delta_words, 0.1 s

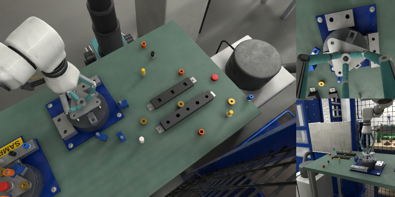R -218 619 265, -1 100 1, 12 -1 99, 22, tips 0 -17 199, 15 9 199, -16 9 199. Base. Camera 742, -1 91 41, 100 1 0

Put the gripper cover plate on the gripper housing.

R down 7 tipaway 0 close 14t500512496i484490494m515492495
